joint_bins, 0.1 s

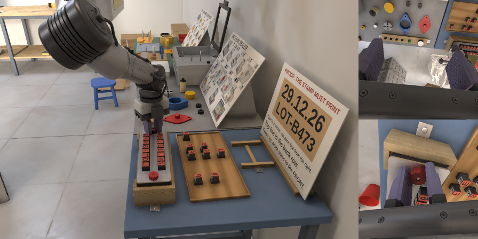R joints 33 76 -90 133 38 -62 -49, 215 -338 82, 0 0 -100, 87 49 0, 24. L joints 97 8 -82 97 98 -98 90, 444 -63 458, 0 0 -100, 0 -100 0, 94. Torso joints 392. Base. Camera 274 -1141 546, 3 88 -48, 100 -3 0

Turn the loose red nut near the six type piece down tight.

123 128 134 128 128 127 168 0 128 128 128 128 128 128 128 255 128 128 128 128
